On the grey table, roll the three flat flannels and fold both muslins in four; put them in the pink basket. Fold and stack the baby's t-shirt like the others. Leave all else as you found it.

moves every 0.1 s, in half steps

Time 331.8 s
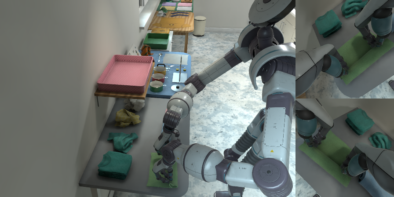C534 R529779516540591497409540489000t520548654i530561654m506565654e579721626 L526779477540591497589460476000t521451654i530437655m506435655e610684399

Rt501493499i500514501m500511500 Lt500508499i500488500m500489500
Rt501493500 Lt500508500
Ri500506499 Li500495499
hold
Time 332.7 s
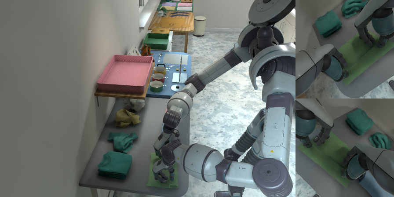C534 R529779516539592497408538489014t521541653i530575654m506575654e579721627 L526779477539592497589462476014t521459653i530425654m506424655e610683399

R498498500501500520500 L498498498501500520500
R498498500501500520500 L498498500501500520500
R498500500501500520500 L498500500502500522500
R498500500502500522500 L498500500502500522500
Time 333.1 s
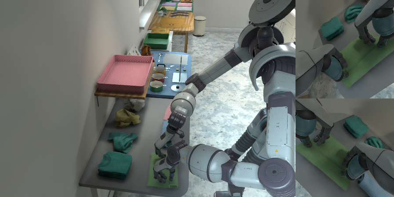C534 R528778516526597498404526489014t521541653i530575654m506576654e581721629 L525778477526597498594475476014t521459653i530425654m506424655e614681396

R498502500502500522500 L498502500502500522500
R500502500501500520500e505500510 L498502502501500520500
R500500500501500514500 L500500500501500514500
R500500500
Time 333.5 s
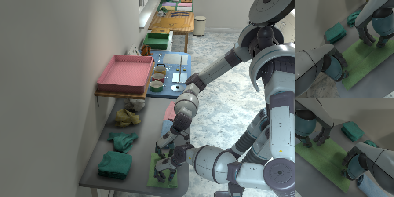C534 R527778516513599499401512489014t521541653i530575654m506576654e582722630 L524779477513599499596487476014t521459653i530425654m506424655e618679394

L500502500
hold
hold
hold
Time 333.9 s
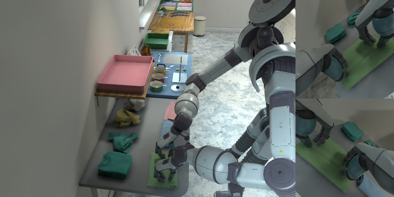C534 R527779516512599499401512489014t521541653i530575654m506576654e582722630 L524779477512599499596488476014t521459653i530425654m506424655e618679394

R498496500 L500496500
R498492500500500502500 L498492500500500502500
R496490500 L496490500
R498492500 L498490500
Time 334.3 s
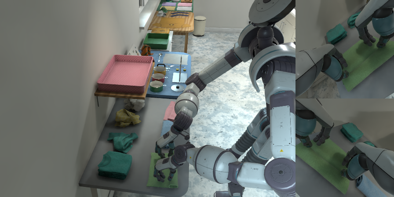C534 R526777516511599499401511489014t521541653i530575654m506576654e582722631 L523777477511599499596489476014t521459653i530425654m506424655e618678394

R496490500500500502500 L498490500502500502500
R496490500t500497500i500503500m500502500 L494490500t500502500i500498500m500499500
R486492501500500504500t500494500i500506500m500506500 L486492501500500504500t500506500i500495500m500495500
R478494502500500506500t500491500i500509500m500509500 L476492502500500506500t500509500i500492500m500492500
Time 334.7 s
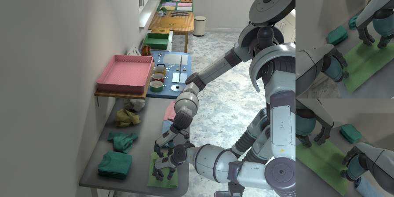C534 R524775516509600499401509489022t521537653i530579654m506580654e581721631 L521775477509600499597491476021t521463653i530421654m506421655e618678394

R470494502500500506500t500491500i500509500m500509500 L472494502500500506500t500509500i500491500m500491500
R470494502500500506500 L470494502500500506500t500506500
R470494502500500506500 L470494502500500506500
R472494502501500508500e488490499 L472496502501500508500
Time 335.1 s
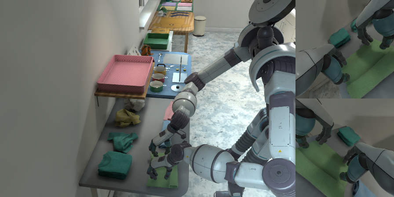C534 R518774517505600500401505489037t521529653i530587654m506587654e580720630 L515774478505600500597495476036t521470653i530414654m506414655e617680395

R474500502501500508500e490490499 L474502502501500508500m500499500
R476506502500500506500 L476508502500500506500
R476510502500500506500 L476510502500500506500
R476510502501500508500 L478510502501500508500
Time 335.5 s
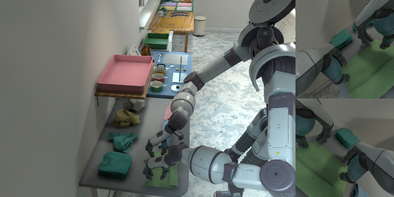C534 R513775517500600500401500489037t521529653i530587654m506587654e578718630 L510776478501600500597499476036t521470653i530414654m506413655e616683397

R476510502501500508500 L478510502501500508500
R478508502500500506500 L478508502500500506500
R486504501498500504500 L484506501
hold
